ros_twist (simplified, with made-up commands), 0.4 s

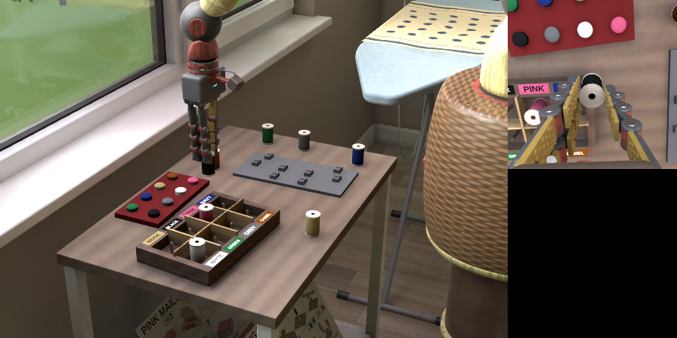R 629 200 873, -1 -1 -100, -10 -99 1, 27. Camera -85 1468 1541, 39 -81 -44, -90 -43 -1

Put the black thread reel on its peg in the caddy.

twist: {linear: {x: -0.064, y: 0.236, z: -0.001}, angular: {x: 0.00, y: 0.00, z: 0.00}}
gripper: {position: 0.020}
